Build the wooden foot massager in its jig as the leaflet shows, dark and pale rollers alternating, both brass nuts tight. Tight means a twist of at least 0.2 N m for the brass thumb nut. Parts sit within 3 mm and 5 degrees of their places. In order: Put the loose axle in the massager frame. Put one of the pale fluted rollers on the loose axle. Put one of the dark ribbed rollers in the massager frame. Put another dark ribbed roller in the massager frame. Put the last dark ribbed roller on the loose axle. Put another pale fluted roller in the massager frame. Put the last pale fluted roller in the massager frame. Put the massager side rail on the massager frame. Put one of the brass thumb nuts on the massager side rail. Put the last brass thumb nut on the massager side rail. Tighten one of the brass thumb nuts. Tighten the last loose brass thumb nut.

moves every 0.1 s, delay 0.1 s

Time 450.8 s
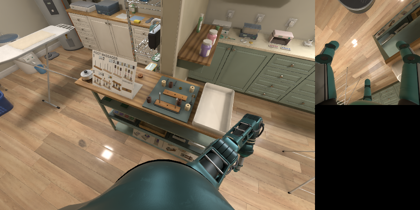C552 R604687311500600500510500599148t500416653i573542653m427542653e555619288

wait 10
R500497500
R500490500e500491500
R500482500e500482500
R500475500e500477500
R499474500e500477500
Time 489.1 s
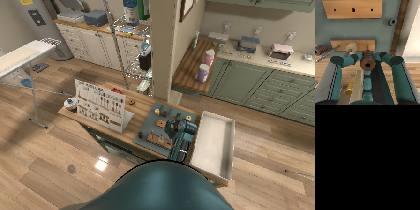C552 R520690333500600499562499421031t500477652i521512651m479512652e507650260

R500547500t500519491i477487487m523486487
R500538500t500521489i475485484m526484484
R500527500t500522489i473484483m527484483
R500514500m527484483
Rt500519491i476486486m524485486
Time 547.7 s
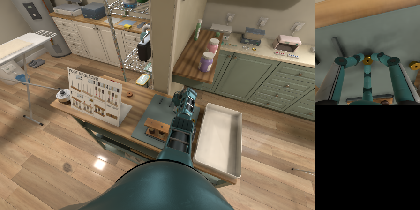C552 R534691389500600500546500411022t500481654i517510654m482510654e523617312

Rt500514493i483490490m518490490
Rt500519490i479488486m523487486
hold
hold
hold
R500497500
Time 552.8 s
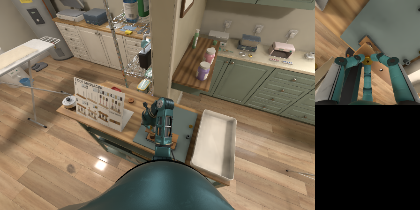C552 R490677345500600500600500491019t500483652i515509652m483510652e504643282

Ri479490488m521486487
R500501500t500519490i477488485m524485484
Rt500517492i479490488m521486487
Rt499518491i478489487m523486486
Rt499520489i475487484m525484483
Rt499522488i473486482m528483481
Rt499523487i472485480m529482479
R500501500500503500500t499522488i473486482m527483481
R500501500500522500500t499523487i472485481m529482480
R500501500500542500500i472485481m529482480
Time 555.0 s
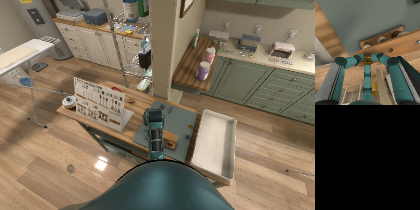C552 R490678345499600500530500405020t500483652i516509652m484510652e500648268

R499499500500499500500t500498500i501500500m499501500
R499494500500499500500t500498500i501501500m498501500
R501487501500498500500t500494500i504502500m495503500
R508484503500495500500t500493500i506504499m495503500
R517485505500493499500
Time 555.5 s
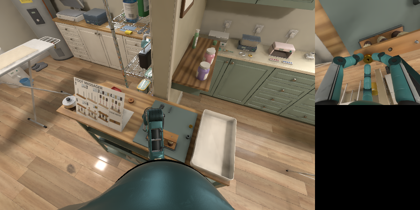C552 R490675345499600500532500405027t500479653i519511653m481511653e500648270

R527487508500490500500i503502500
R535490510500489500500
R545499513500488500500
R552507515500487500500
R556512516500487500500
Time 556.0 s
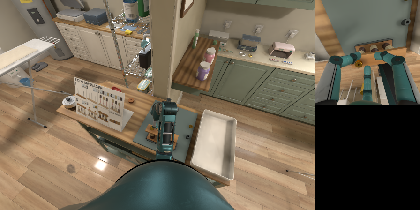C552 R507670350500600500550500413037t500473653i524514653m477513653e508645279

R557512516500487500500
R557512516500488499500
R556512516500488499500
R556512516500487499500
R555512516500487500500
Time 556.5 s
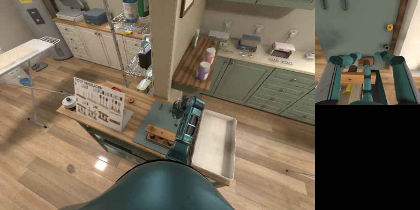C552 R536677359500600500568500427037t500473653i524514653m477513653e523636290

R549511514501489500500
R540509511501491499500
R530506508501493499500
R521504506500495499500
R511502503
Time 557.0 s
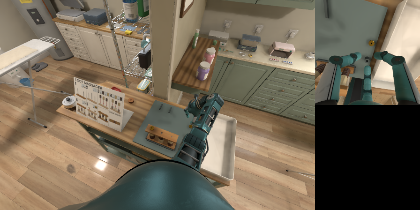C552 R557681365500600500579500439037t500473653i524514653m477513653e536624299

hold
hold
hold
hold
R500503500
R500509500e500508500
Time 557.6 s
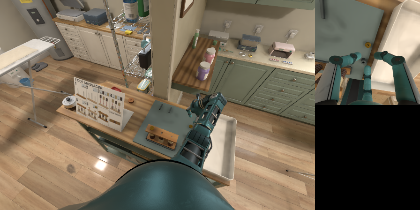C552 R559682366500600500580500440037t500473653i524514653m477513653e536623300

R500517500e500516500
R499524500e500522500
R500525501e501521500
R500525501e501521500
R500522500e501521500
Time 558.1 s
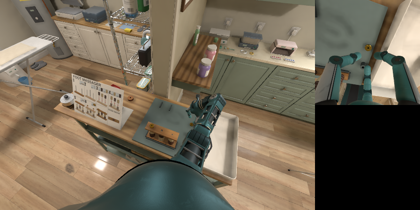C552 R559684366500600500580500440037t500473653i524514653m477513653e536623300

R500520500e500521500
R500514500e500522500
R500507500e500514500
hold
hold
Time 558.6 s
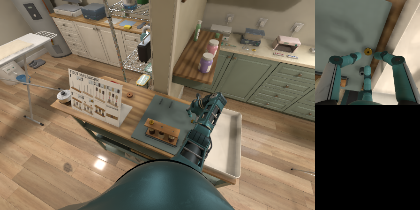C552 R559682366500600500580500440037t500473653i524514653m477513653e536623300

hold
hold
R501514501
R502527503500500501500
R502530502
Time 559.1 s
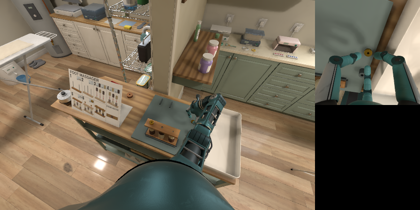C552 R559686366500600500580500440037t500473653i524514653m477513653e537623300

R502522502
R501513500
hold
hold
hold
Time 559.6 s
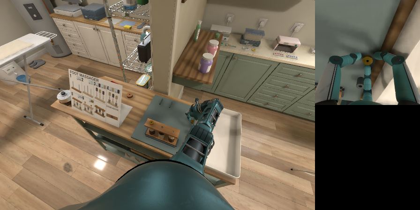C552 R559693367500600500580500440037t500473653i524514653m477513653e538619303

hold
Rt500504500i497499500m503498500
Rt500506500i496497500m505497500
hold
Rt500506500i495497500m505497500
Rt500506500i495497500m505497500
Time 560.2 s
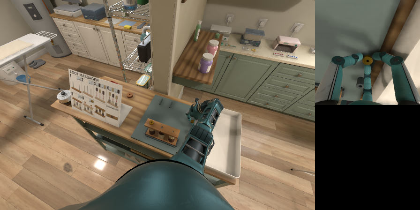C552 R559693367500600500580500440028t500479653i520512653m481511653e538619303

Rt500506500m505497500
Rt500500499i498499500m501500500
Rt500509495i489494494m512493493
Rt500518490i478487486m522487485
Rt500525486i471483479m529483478
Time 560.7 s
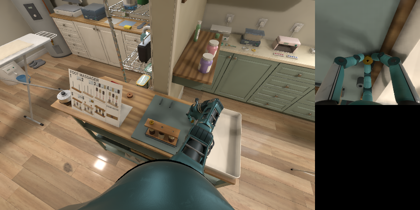C552 R559693366500600500580500440020t500482652i517510652m484509653e538619303

R500499500500499500500i472484481m528484480
R500496500500497500500t500523487
R500491500500494500500m527484481
R500486500500491500500
R500482501500488500500
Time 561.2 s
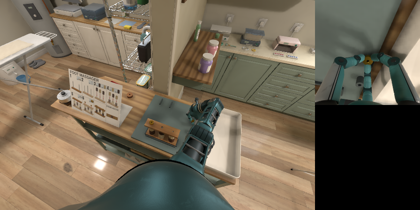C552 R559691366500600500583500445019t500483652i516509652m485509652e539618303

R500477501500484500500
R500473500500481500500
R500474500500482500500
R499478500500485500500
R499484499499489500500
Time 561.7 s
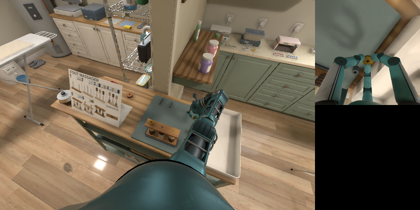C552 R560680367500600501596500470019t500483652i516509652m485509652e541613307

R500489500499492500500
R500494500
hold
hold
hold
